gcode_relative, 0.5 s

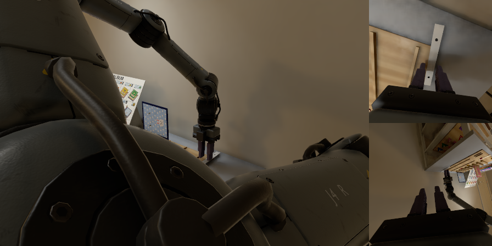R 446 -205 246, 37 79 -50, -91 42 0, 23. L 528 369 36, -1 2 -100, 55 -84 -2, 27. Base. Camera 91 -598 555, 32 88 -34, 94 -34 -1

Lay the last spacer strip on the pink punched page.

T2 G91 G1 X-0.5 Y-1.0 Z-8.7 A0.4 B-0.2 C-0.1 S27.5
